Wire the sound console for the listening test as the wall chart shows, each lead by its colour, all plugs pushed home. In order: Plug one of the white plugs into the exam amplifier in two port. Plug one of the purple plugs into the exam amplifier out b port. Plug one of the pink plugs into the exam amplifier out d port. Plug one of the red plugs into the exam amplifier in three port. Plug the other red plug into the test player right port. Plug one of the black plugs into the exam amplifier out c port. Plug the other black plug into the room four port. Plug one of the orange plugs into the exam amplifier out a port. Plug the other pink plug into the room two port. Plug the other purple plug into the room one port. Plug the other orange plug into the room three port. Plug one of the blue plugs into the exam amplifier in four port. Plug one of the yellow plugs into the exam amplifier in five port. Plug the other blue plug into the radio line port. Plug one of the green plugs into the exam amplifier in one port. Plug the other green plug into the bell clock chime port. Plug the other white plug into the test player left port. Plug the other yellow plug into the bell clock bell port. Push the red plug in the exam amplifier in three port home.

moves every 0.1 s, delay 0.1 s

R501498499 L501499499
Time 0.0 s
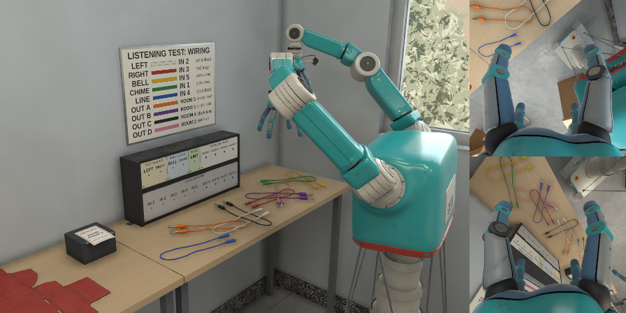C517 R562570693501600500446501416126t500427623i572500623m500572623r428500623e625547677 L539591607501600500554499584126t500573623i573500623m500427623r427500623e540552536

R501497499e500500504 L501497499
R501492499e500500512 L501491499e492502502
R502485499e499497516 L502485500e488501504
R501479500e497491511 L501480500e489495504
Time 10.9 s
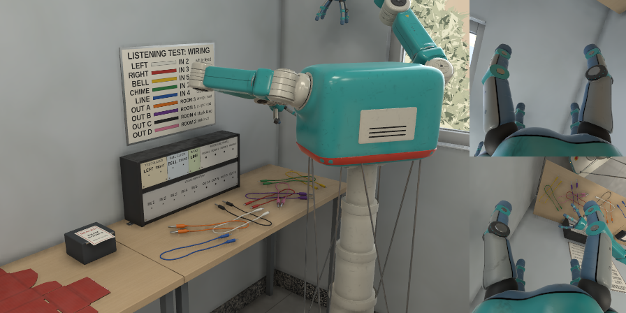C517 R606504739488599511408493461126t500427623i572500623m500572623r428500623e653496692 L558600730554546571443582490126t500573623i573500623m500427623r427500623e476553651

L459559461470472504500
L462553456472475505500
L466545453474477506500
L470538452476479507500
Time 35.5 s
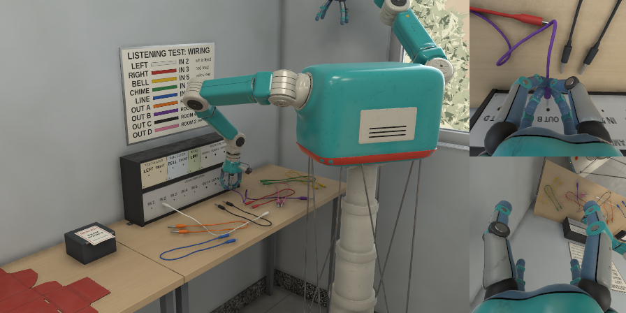C517 R606504739488599511408493461126t500427623i572500623m500572623r428500623e653496692 L498670689490599509506510401007t500506620i508500621m500485623r486500623e472566644

L491496508
L493498507
L494499505
L496498503t500485489i475500480m500530479r530500478
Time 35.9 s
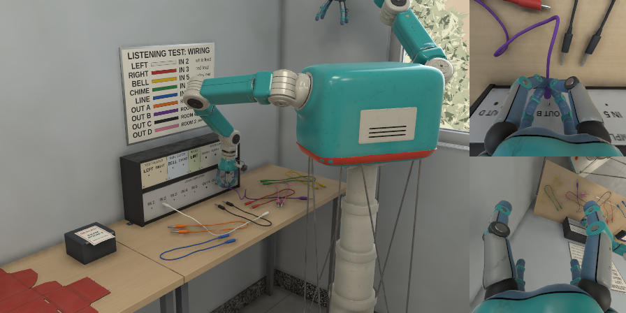C517 R606504739488599511408493461126t500427623i572500623m500572623r428500623e653496692 L494670692492599507505507400007t500506620i508500621m500485623r486500623e472565644

L498498502t500482486i472500476m500533475r533500474
Lt500480484i469500472m500535471r535500470
Lt500479483i468500471m500536469r537500468
hold
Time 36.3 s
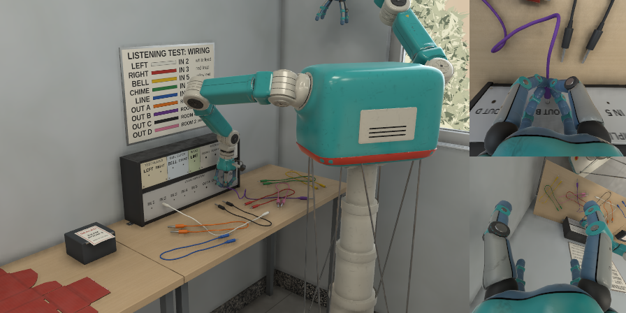C517 R606504738488599511408493461126t500427623i572500623m500572623r428500623e653496692 L492670693492599507506507400007t500506620i508500621m500485623r486500623e473565645

hold
L499498501
L496498503
L493498506
L491498509
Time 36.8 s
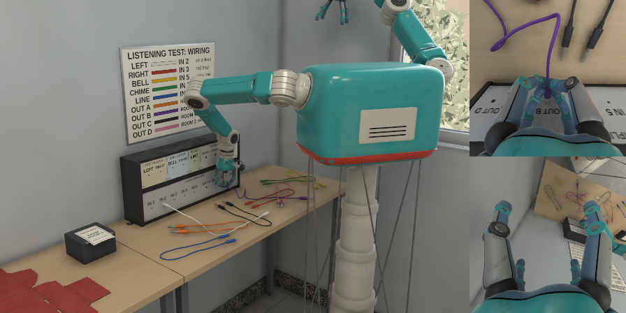C517 R606504738488599511408493461126t500427623i572500623m500572623r428500623e653496692 L492670693492599507505507400007t500506620i508500621m500485623r486500623e473565645

L490498510
L489497511502500501500
L487498512503500502500
L490498510503500503500
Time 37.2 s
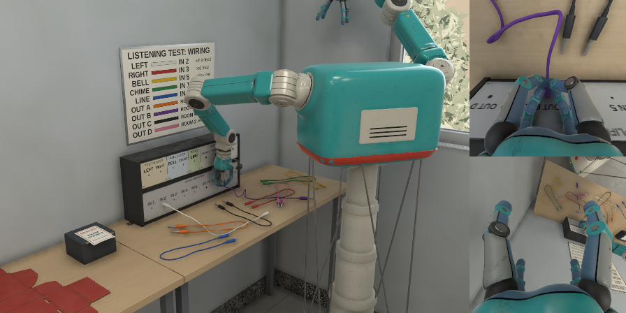C517 R607504738488599512408493461126t500427623i572500623m500572623r428500623e653496692 L489670696492599507506508400007t500506620i508500621m500485623r486500623e473566645

hold
L493497508
hold
hold
L496498504501500501500t500481485i470500474m500534472r534500471
